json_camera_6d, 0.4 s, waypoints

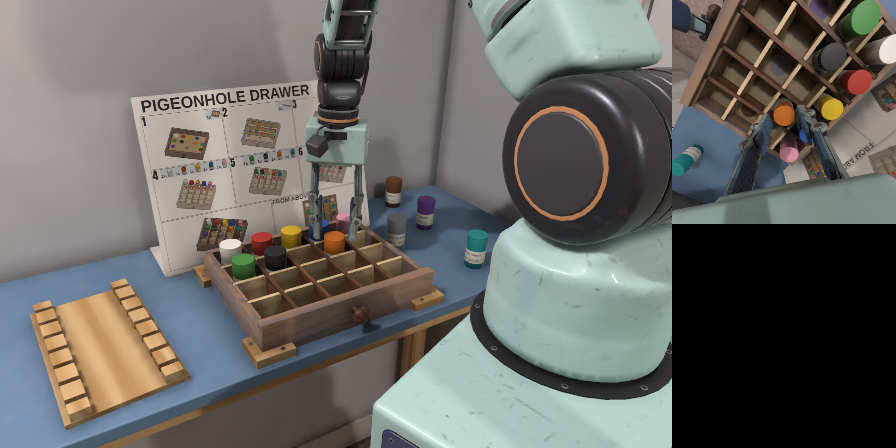R -1 4 901, -2 90 43, -99 -7 10, 46. Camera 489, 2 -90 -44
{"arm": {"position": [-0.001, 0.004, 0.901], "rotation": [-0.120, 0.429, -0.895, -0.992, -0.073, 0.098], "gripper": 0.046}}

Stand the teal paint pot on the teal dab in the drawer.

{"arm": {"position": [0.050, -0.038, 0.887], "rotation": [-0.119, 0.430, -0.895, -0.993, -0.072, 0.097], "gripper": 0.052}}
